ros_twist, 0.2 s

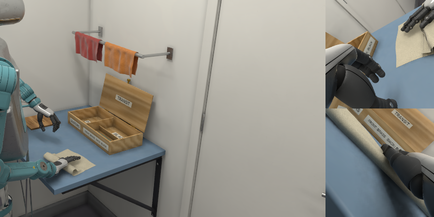R 307 19 760, 36 24 -90, 76 49 43, 30, tips 56 103 75, 27 144 97, 5 154 102. L 297 283 888, 11 -9 -99, -77 62 -14, 44, tips 15 -17 124, 21 -76 126, 4 -77 125. Base. Camera -52 -1382 1675, 49 80 -36, 87 -49 9

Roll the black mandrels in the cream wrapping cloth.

right_twist: {linear: {x: 0.029, y: 0.013, z: 0.003}, angular: {x: 0.00, y: 0.00, z: 0.00}}
right_gripper: {position: 0.031}
right_thumb: {thumb_x: 0.000, thumb_y: 0.000, thumb_z: 0.000}
right_index: {index_x: 0.000, index_y: 0.000, index_z: 0.000}
right_middle: {middle_x: 0.000, middle_y: 0.000, middle_z: 0.000}
left_twist: {linear: {x: 0.000, y: 0.000, z: 0.000}, angular: {x: 0.00, y: 0.00, z: 0.00}}
left_gripper: {position: 0.045}
left_thumb: {thumb_x: 0.000, thumb_y: 0.000, thumb_z: 0.000}
left_index: {index_x: 0.000, index_y: 0.000, index_z: 0.000}
left_middle: {middle_x: 0.000, middle_y: 0.000, middle_z: 0.000}
cmd_vel: {linear: {x: 0.000, y: 0.000}, angular: {z: 0.00}}
